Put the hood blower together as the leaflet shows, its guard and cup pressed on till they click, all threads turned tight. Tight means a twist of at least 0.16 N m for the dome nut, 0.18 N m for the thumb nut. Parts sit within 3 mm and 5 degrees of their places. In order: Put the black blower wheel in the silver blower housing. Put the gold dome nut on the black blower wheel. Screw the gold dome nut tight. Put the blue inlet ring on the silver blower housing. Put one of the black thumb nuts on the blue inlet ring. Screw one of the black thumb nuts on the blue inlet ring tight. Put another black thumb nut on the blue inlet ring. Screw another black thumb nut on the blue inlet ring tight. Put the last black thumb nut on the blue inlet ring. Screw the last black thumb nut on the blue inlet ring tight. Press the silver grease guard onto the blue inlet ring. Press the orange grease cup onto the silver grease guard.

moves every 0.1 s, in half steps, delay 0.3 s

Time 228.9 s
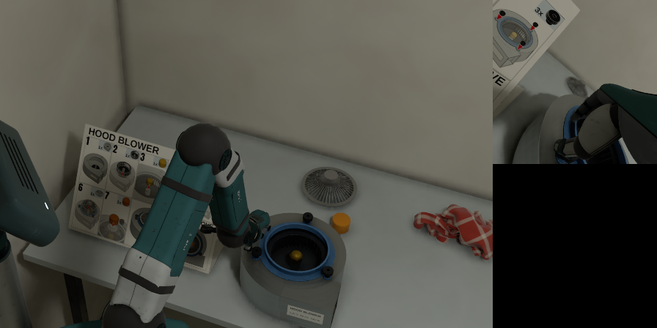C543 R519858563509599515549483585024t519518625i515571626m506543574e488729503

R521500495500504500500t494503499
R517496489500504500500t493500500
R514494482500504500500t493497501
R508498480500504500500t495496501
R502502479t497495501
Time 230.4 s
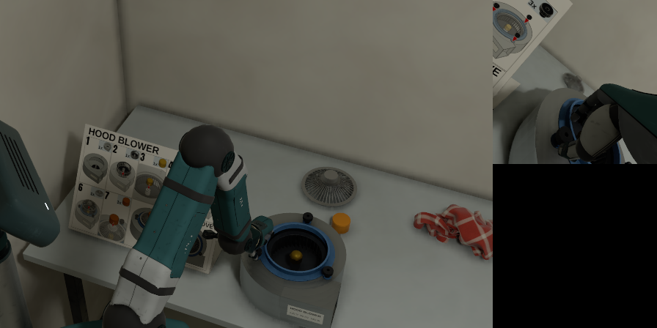C543 R520858558509598515552483584025t512517625i515571626m506543574e490728501

R502500522t502507499
R510500519t500507500
R515498515t498506500
R518500509500502500500t497504500
R521500502500504500500t495503500
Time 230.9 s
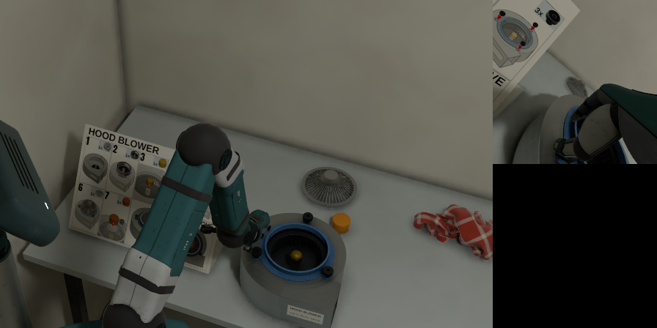C543 R519858563509598515550483585022t520520624i515571626m506543574e488729503

R521500495500504500500t494502500
R517498489500504500500t493499500
R514496482500504500500t493497500
R508498480500504500500t494495500
R502500479t496494500
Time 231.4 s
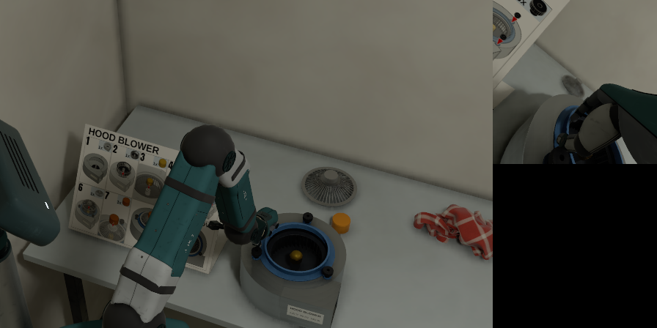C543 R524858564509598515552483584014t519528624i515571626m506543574e490729503

R496504478500502500500
R491506482t500493501
R485506485500498500500t502493501
R479504489t504492502
R475502491500496500500
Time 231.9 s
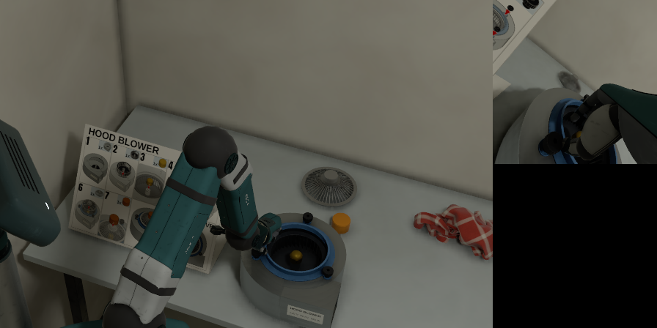C543 R526858559510598515555482582016t511526623i515571626m506543574e491728500

R471502494500496500500t508491502
Rt511492502
R496500500t509497500
Rt502502500
R500500500t499505499
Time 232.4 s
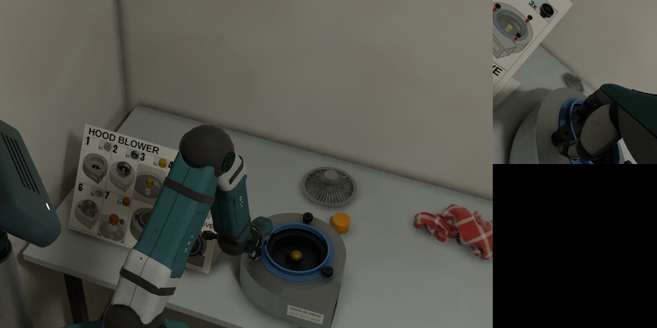C543 R521858557510598515552482583022t510520625i515571626m506543574e489728501

R497500501498498499500t497503500i500499500
R497500501490488493500t498506499i500495499m500500499
R497500501482476483500t499509498i501491498m500500497
R495502502477464474500t499503500i500501500m500501500
R493502501476456469500t498502500
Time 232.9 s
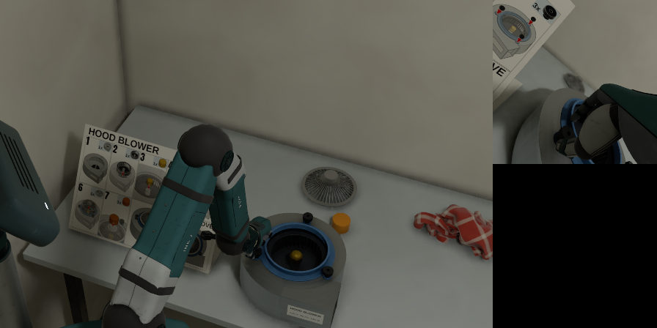C543 R520858557510599514550483585022t516520625i515571626m506543574e489727501

R493502501477454467500m500500502
R492504498479456466500t498501500
R492504498486462470500
R492502498491470475500t500506500i500495500
R496502498495482484500
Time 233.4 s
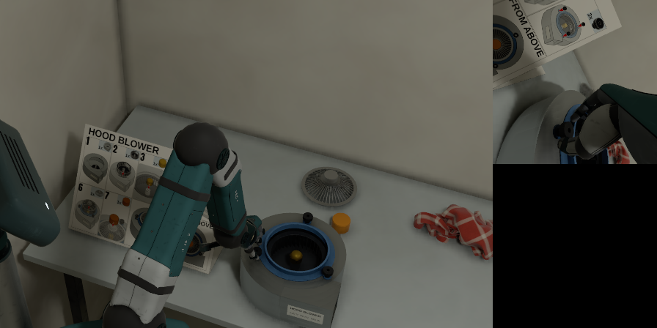C543 R519859556534594501513494599018t515523624i515571625m506544574e487727501

Ri500495500
Rt501500500i500495500
Rt500499500i500495500
Ri500495500
Rt500505499i500496499
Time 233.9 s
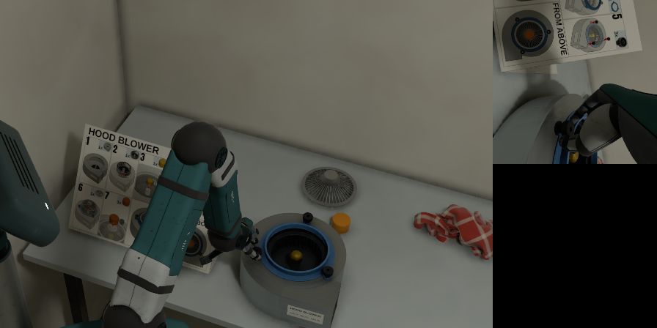C543 R519859555548588503493500600012t515527625i515566626m507543574e486727502

Rt501513497i501490497m500500498
Rt502521494i503483494m500500497
Rt502522493i503480493m500500497
Rt502522493i503480492m500500497
Ri504480492m500500497
R500500500501502503500m500500497
R502498501500514513500t502522493m500500497
R504498502500526525500
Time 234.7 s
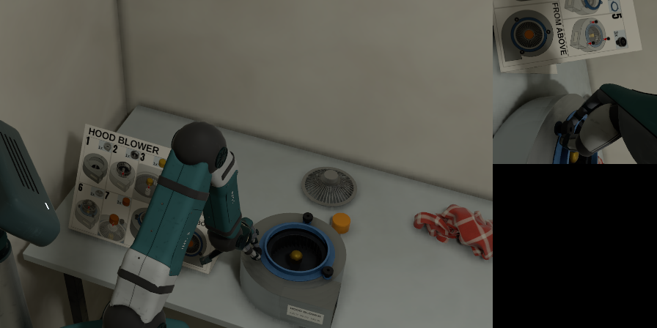C543 R519859556548588503493500600009t515529624i515562625m507544571e486727502

R505498503503536533500m500500497
R506498501505546539500
R507498499510554541500t505522493m500500497
R508498497514560541500
R509498496520562540500t510522493i501481493m500501498
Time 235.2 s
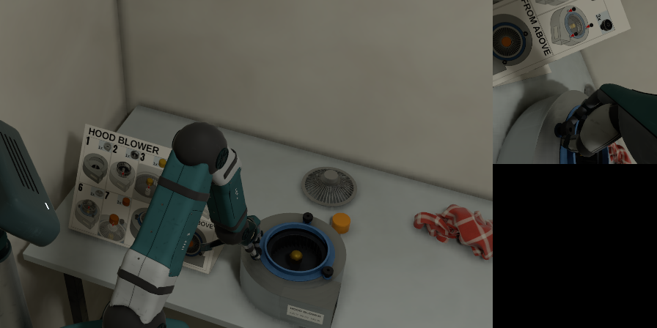C543 R519859556528596496516499599008t512529624i517561625m507544566e487726501

R508498493523564537500
R506500492529562536500t514522493m500501499
R507502490533560531500
R506502489535554528500
R504504488535548523500t517522493
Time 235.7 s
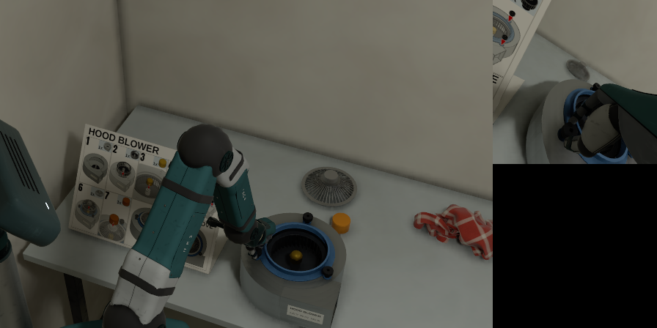C543 R519859556491599509567500574008t507530624i516562625m507545563e489726499

R503504490535540519500
R503504490531532514500
R502504496519518508500t519520494
hold
hold
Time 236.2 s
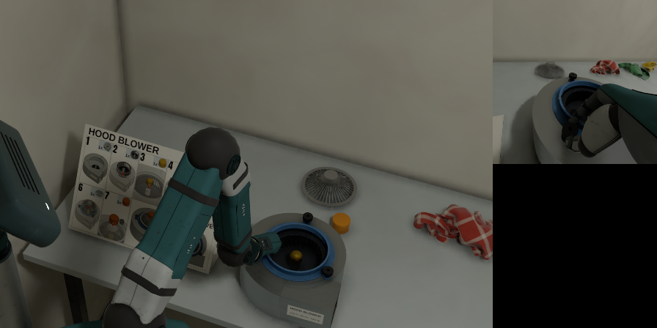C543 R519859555481586547593500537007t507532623i515563626m507545563e492729501

Rt512515496i502484495
R503502504501500498500t505505499i501495498
Rt500499500i500501500
R503500504498498499500t501497500i500503500
R502500505488488493500t502495500i500505500
R501498507474476489500t507491501i500508499m500498503
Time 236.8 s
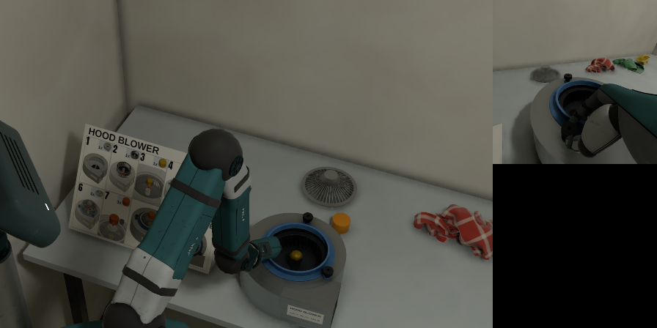C543 R519859554482583552595500533007t506532623i515564626m507545563e493731502

R500498509466466482500t509491502m500499508
R503496508464456479500t507495502i499507500m500499509
R502496510464450474500t503499501i499507501
R498498508466442471500m499500504
R495500509469438465500i499507501
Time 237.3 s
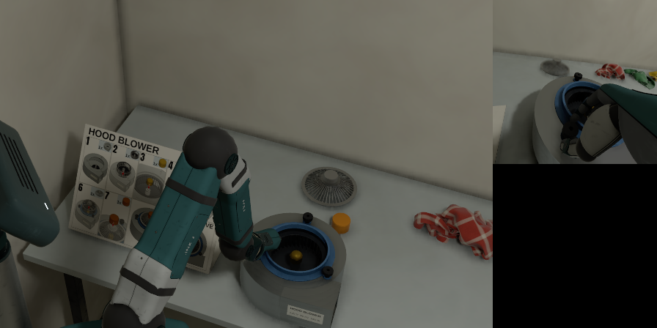C543 R519859555482593531586499551019t513522624i516568624m507543568e491728500

R494500508472434463500t501501500
R493502505478436461500
R489502503483438459500
R488502501487444459500i500499500m500500501
R491502500492450460500i500496500
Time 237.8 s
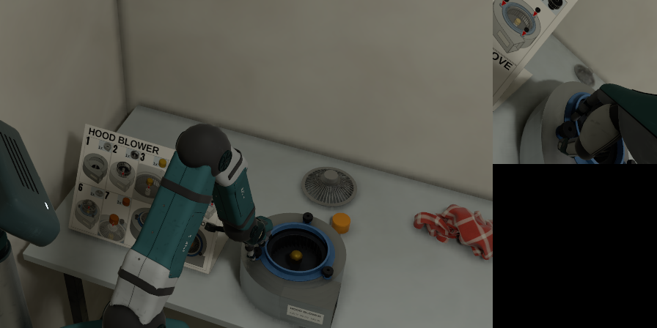C543 R519859556507600497544499590021t515522624i515574625m506543574e488726499

R492502498496458464500
R494502499500468470500t500505500i500495500
R496502500500482482500i500495500
R498500499i500495500
Rt500501500i500494500
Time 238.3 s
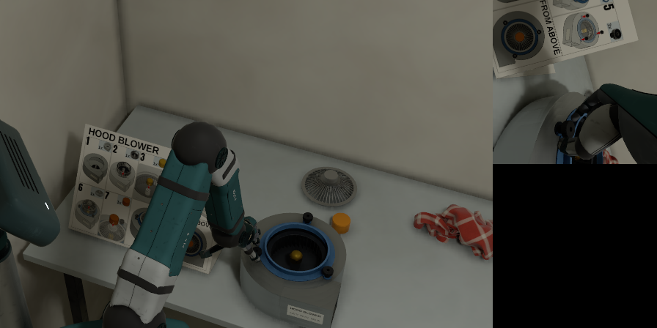C543 R519859556543590501498500600020t515523624i515572625m506543574e486727501

Rt500499500i500494500
Ri500494500
Ri500494500
Rt500506499i500495499
Rt501515496i502487495m500500497
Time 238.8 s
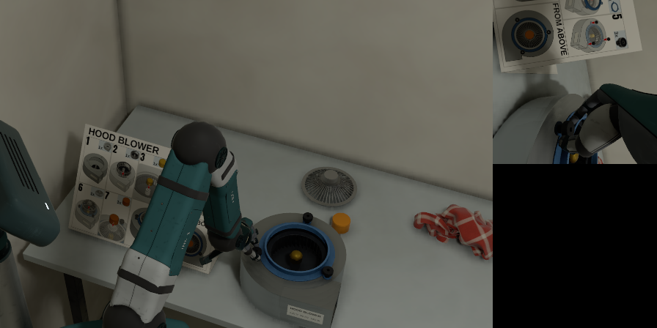C543 R519859556548588503493500600013t515526625i515565626m506543574e486727502

Rt502523493i504479491
Rt502523493i504477491m500500497
R500500500t503523492m500500497
R500500500499502502500m500500497
R503498499500514513500m500500497
R506498501500526525500m500500497
R508496502503538533500
R509496500506548539500m500500497
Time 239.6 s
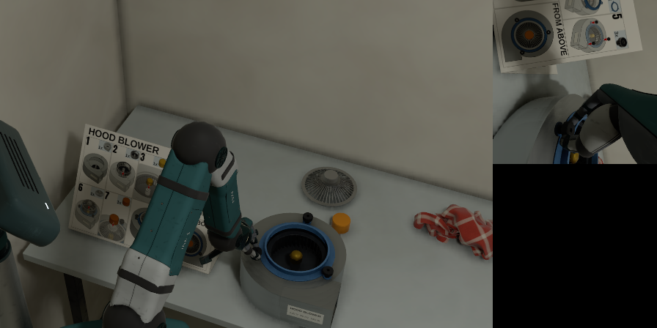C543 R518860556547588503494500600009t514528624i515562625m506543570e486727502

R509498500510554541500
R508498497514558541500t508523493i504479492m500500497
R507498495520562540500t511524493
R508498493525564538500
R506500492529564535500t513524493m500501498
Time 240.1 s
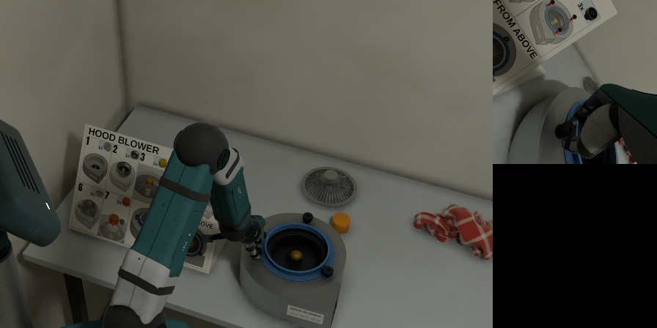C543 R519860556516599495531499595009t509528624i516561625m506544566e487726500

R507502490532560533500
R506504489535554528500t515522493m500501499
R504504488538548522500
R505504491535540519500t519521493
R505504491531530514500
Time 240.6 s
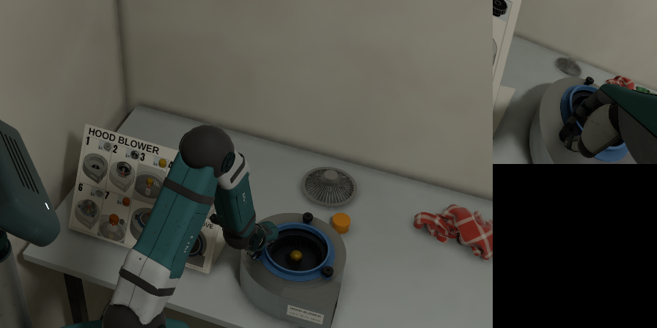C543 R519859556485597521579500561007t507530623i518561625m506544563e490727499

R506504494519518508500t521520493
hold
hold
R505502498503502499500t513515496i500481493
Rt505505499i499494498
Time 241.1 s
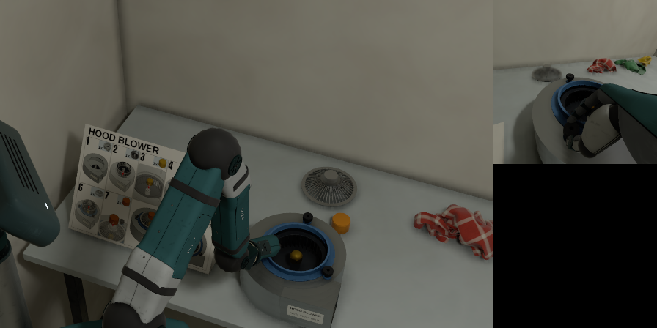C543 R519859555481584551594500534006t506532622i519562626m506545563e493731502

Rt500499500i500501500
R505500498498500499500t501497500i501503500
R504500500487490495500t502495501i501505500
R505498503474478489500t507491502i499509499m500499505
R502496505466466482500t510491502i497507499m500499506
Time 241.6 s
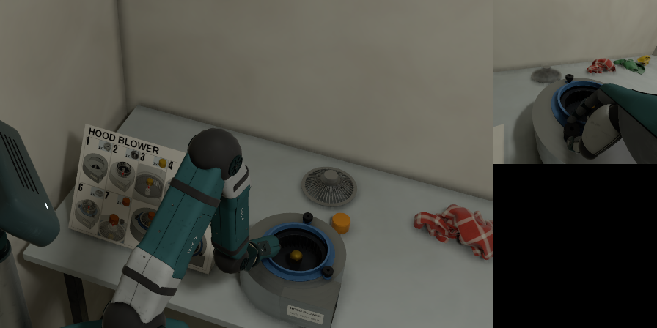C543 R519859555482583553594500533007t504531622i519563626m506545563e493731502

R501496507464456479500i496504500m500500506
R500498509464450474500t504499501i497503501m500500506
R498500508466444471500t501502501i497504501m500500506
R494500508468438467500m500499504
R492500507472436463500i498505500m500500502
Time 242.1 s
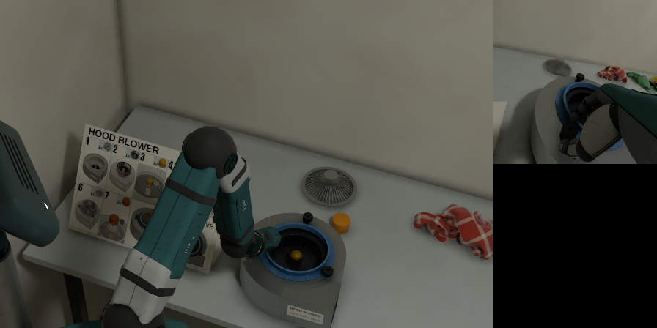C543 R519859555483595527583499555020t514521624i517569625m506544568e491727499

R493500505478436461500m500500501
R491500504483440459500i500501500
R490502502489444460500i501498500
R489504499492450460500
R492502498496458464500
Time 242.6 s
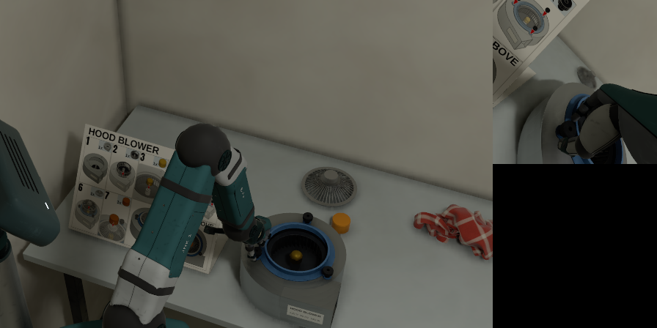C543 R519859556511599496539499592020t515523625i514573625m506543574e488726500

R494502499498468470500t500507500i500494500
R496502498500482482500
Ri500494500
Rt500501500i500494500
Ri500494500
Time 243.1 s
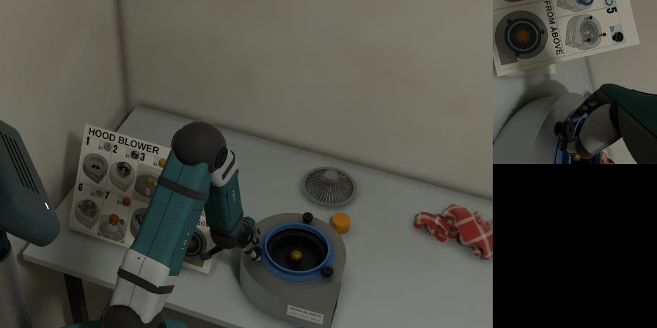C543 R519859556543590501498500600019t515523625i515571626m506543574e486727502

Rt501503499i500498499
Rt501512497i501491497m500500499
R500500500t502521494i503484494m500500497
Rt503527491i504478492
Rm500500497
R500500500499502502500i503478492m500500497
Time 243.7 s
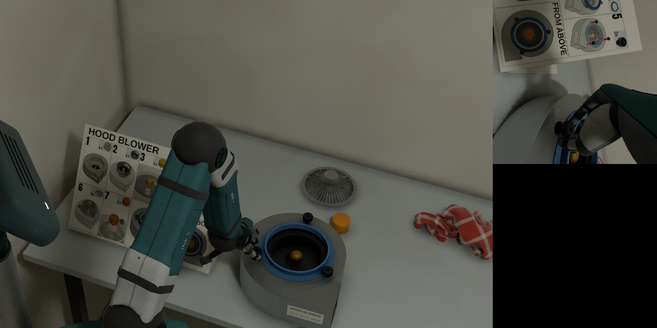C543 R519860556548588503493500600010t515528625i515563625m506543574e486727502

R502498501500512513500t503525491m500500497
R505498503500526525500m500500497
R507496504502538535500
R508496502506546539500t505525491m500500497
R511498501511554540500
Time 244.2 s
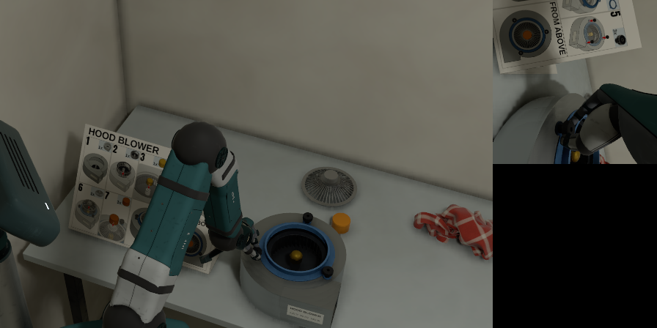C543 R519860556544590501497500600008t514529625i515562625m506544569e486727502

R511498497514560541500t510526491i504480492m500500497
R510498494520564540500
R508498493523564537500t513525491m500501498
R506500492529562535500
R505502491533560531500t518524492m500501498
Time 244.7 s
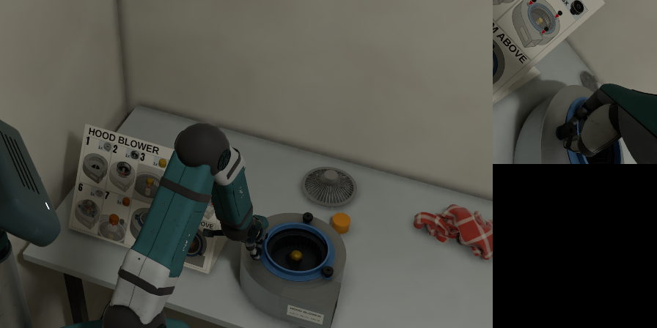C543 R519860556508600497543499591008t508529624i516561625m507544565e488726500

R503502490535554528500
R502502492537548524500t514521494i501480492
R502504492535540519500
R501504494532530512500
R501504494520516506500
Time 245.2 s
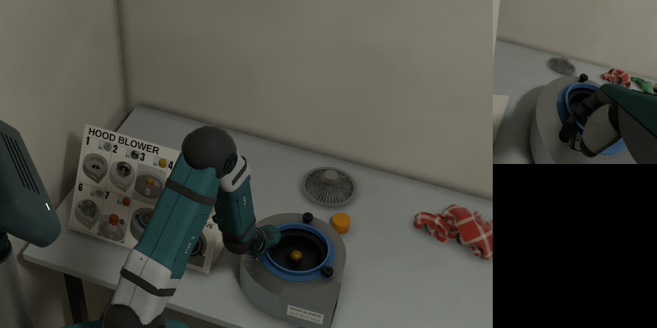C543 R520859555482594529585500553003t502535621i519561625m507545563e491727500

R502504496508506502500
hold
hold
R503502499t514512498i501480492m500500501
Rt511502501i499490496m500499505
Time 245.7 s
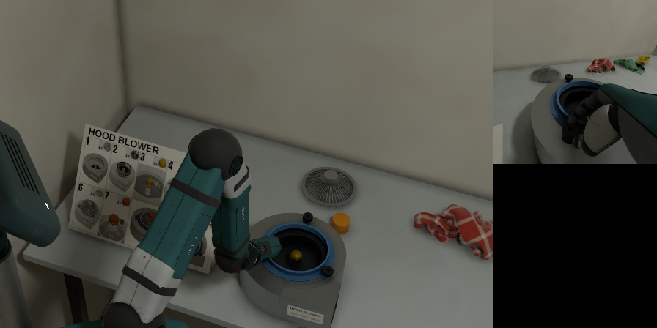C543 R519859555482583552594500533000t498539619i519562626m507545562e493731502

Rt516488504i498503499m500499506
Rt515484505i497509500m500498508
Rt518484505i498509500m500499507
Rt514489502i498507500m500500506
Rt507495501i498506500
Rt500501500i497506501
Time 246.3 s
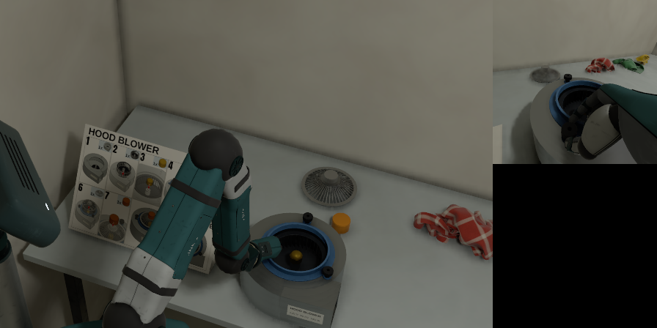C543 R520859555482583553595500532013t509526623i517566625m507543570e493731502

Rt497503500i498507501
Ri498508501
hold
Ri498509501
Rt499500500
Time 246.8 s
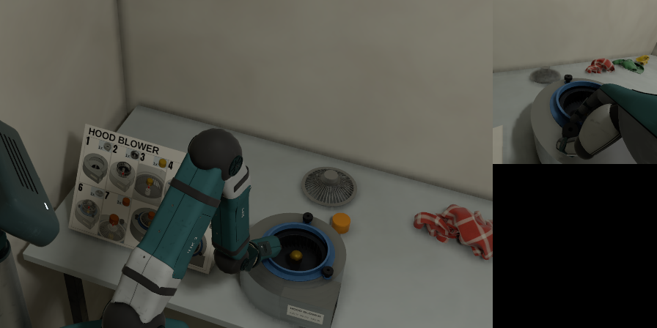C543 R519859555482583553595500532018t516522625i515568625m507543574e494731502

Ri498510501
R503504499
R502504501490492497500i498511501
R503502504475478491500
R503500508462462482500i498512502
R501500512457450475500
R499500511458440469500i498513502
R496502512460432465500i498513501
R494502511465428459500
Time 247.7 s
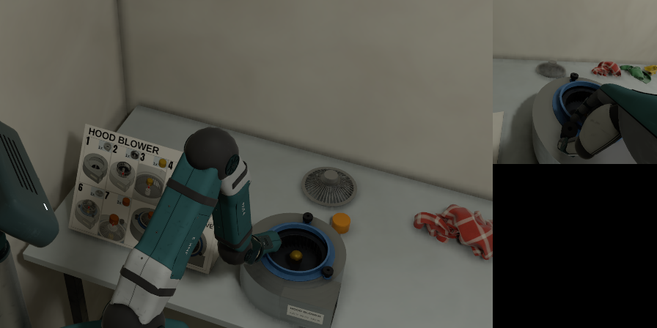C543 R519859555482591536589499547018t515523625i515568625m507543574e492728500

R493502510471424456500i498512500
R493502505478426452500i499510500
R490502502485432451500i499506500
R489502499490442454500i501495500
R492502498495454459500i501490500
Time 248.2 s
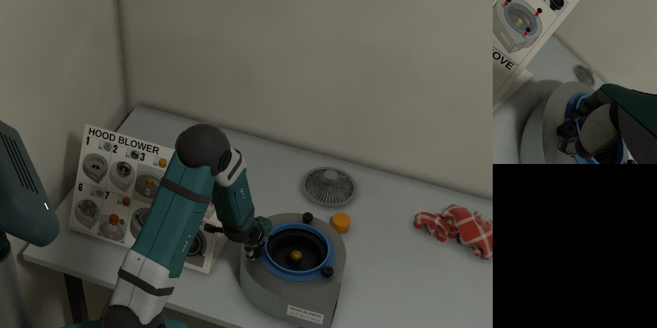C543 R519859555508600497543499590022t515523625i514575626m507543574e488726499

R492504498500470470500t500506500i501494500
R496502500500486487500t500505500i501491499
Rt500505499i501491499
Rt500505500
Rt500499500i500495500
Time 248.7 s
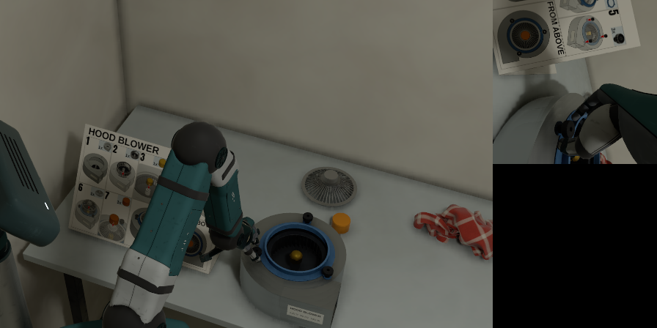C543 R519859556547588503495500600020t515523625i514574626m507543574e486727502

Rt500499500i500496500
Ri500496500
Ri500495500
Rt501506499i501495499m500500499
Rt501515496i502487495m500500497
Rt502523493i503479492
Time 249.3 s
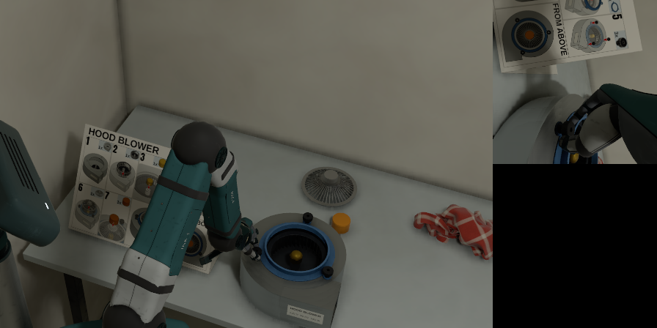C543 R518859556548588503493500600012t515526625i515564626m507543574e486727502

Rt502524492i503479491m500500497
Ri504478491m500500497
Rm500500497
R503498499501508507500i504479492m500500497
R504498500500520521500m500500497
R506498501502532530500
R508496502504542536500t504523492m500500497
R509496500506550539500
